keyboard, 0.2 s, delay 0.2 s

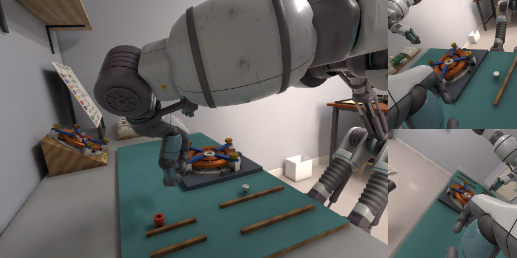R -44 189 982, 1 100 0, 33 -1 -94, 17, tips 24 32 133, 25 84 135, 9 54 92. L -55 223 447, 2 100 0, -19 0 -98, 17, tips 25 -32 134, 25 -85 136, 9 -54 92. Base. Camera 313, -2 25 97, 100 9 0

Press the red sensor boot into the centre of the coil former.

R> x1 L> a23 s24 q10 x1
